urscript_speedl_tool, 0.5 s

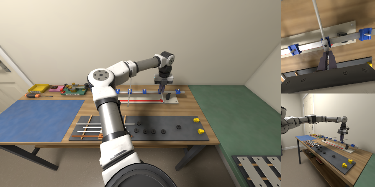R 142 451 533, 1 100 -1, 100 -1 1, 6. Base. Head 0 42. Camera 1367, 0 67 74, 100 0 0

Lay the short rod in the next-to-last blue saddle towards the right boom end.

speedl(in_tool([0.001, 0.000, 0.033, 0.00, 0.00, 0.00]), a=5)
rq_move(254)
set_base([0.000, 0.000, 0.000])
set_head([0.00, 0.00])
